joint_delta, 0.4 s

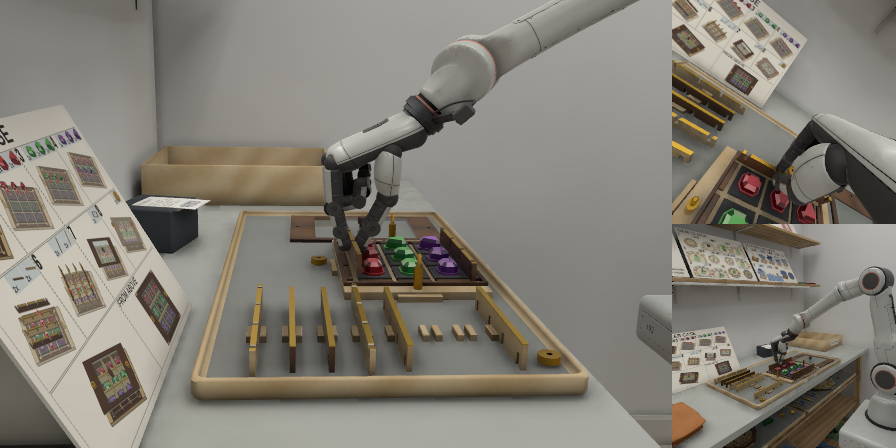R joints 7 6 114 0 20 -11, 664 -42 70, 9 0 -100, 99 -8 9, 0, tips 21 55 176, 23 76 178, 9 64 89, -15 60 79, -31 60 72. Torso joints 373. Base. Camera 765 954 332, -7 -97 -23, -100 7 2

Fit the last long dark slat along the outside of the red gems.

R490499510429481591500t501514495i503485494m500500500r500500500l501499500
